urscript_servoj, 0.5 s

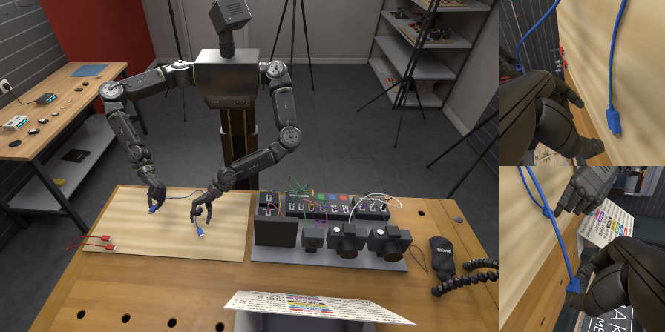R joints 92 56 -118 97 29 -7 -2, 622 -221 143, 77 -11 -63, 15 99 1, 7, tips 14 25 104, 14 52 105, 6 37 53, -9 35 47, -18 35 42. L joints 56 17 -81 77 30 -27 -29, 616 -63 57, 76 -1 -65, 1 100 0, 30, tips 12 -10 105, 13 -69 105, 5 -37 62, -8 -34 55, -18 -33 49. Torso joints 845. Base. Camera 1230 216 925, -73 -9 -68, -9 100 -4
servoj([1.6003, 0.9736, -2.0586, 1.7014, 0.5089, -0.1186, -0.0419]) # right
rq_move(233) # right
set_thumb([0.014, 0.025, 0.104]) # right
set_index([0.014, 0.052, 0.105]) # right
set_middle([0.006, 0.037, 0.053]) # right
set_ring([-0.009, 0.035, 0.047]) # right
set_little([-0.018, 0.035, 0.042]) # right
servoj([0.9761, 0.2919, -1.4070, 1.3449, 0.5165, -0.4633, -0.5120]) # left
rq_move(159) # left
set_thumb([0.012, -0.010, 0.105]) # left
set_index([0.013, -0.069, 0.105]) # left
set_middle([0.005, -0.037, 0.062]) # left
set_ring([-0.008, -0.034, 0.055]) # left
set_little([-0.018, -0.033, 0.049]) # left
set_torso([0.845])
set_base([0.000, 0.000, 0.0000])

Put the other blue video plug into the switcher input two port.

servoj([1.5998, 0.9729, -2.0583, 1.7006, 0.5090, -0.1185, -0.0418]) # right
rq_move(255) # right
set_thumb([0.016, 0.044, 0.097]) # right
set_index([0.016, 0.034, 0.098]) # right
set_ring([-0.009, 0.036, 0.047]) # right
servoj([0.7670, 0.0312, -1.1275, 1.2239, -0.1181, -0.8623, -0.1026]) # left
set_thumb([0.013, -0.010, 0.105]) # left
set_base([0.000, 0.000, -0.0003])
